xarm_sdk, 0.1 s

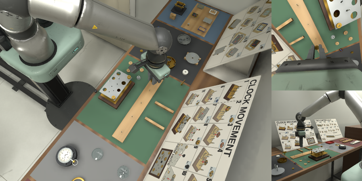R 554 129 937, 1 0 -100, -92 38 -1, 14. Base. Camera 693 -234 1586, -23 39 -89, 85 53 1
arm.set_servo_cartesian([554.5, 129.0, 936.5, -179.6, 0.3, -112.6])
arm.set_gripper_position(106)
base.move(0.0, 0.0, 0.0)

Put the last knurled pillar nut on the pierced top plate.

arm.set_servo_cartesian([522.2, 109.9, 944.5, -180.3, 0.1, -95.6])
arm.set_gripper_position(0)
base.move(0.1, 0.0, 0.0)
